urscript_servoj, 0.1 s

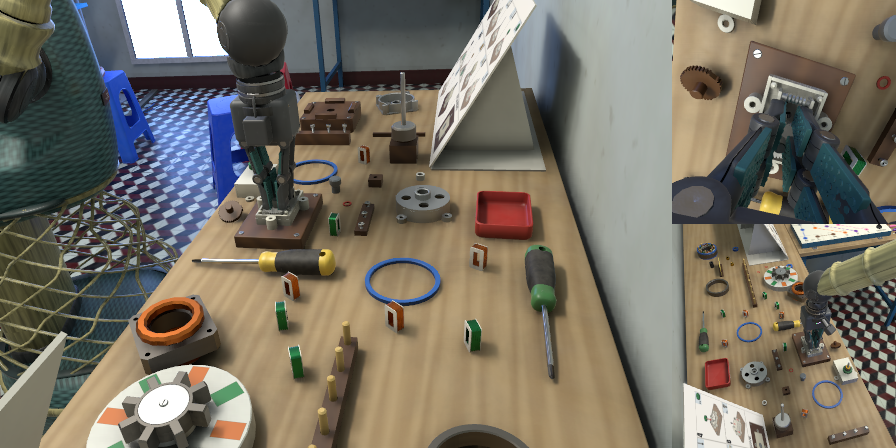R joints 144 2 -47 111 34 -48 44, 563 -602 55, 0 0 -100, 94 -35 0, 9. Torso joints 413. Camera 562 -1341 423, 10 86 -51, 98 -16 -8
servoj([2.5178, 0.0335, -0.8274, 1.9294, 0.5954, -0.8303, 0.7634])
rq_move(233)
set_torso([0.413])

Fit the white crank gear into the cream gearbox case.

servoj([2.5177, 0.0336, -0.8280, 1.9279, 0.5948, -0.8322, 0.7638])
rq_move(206)
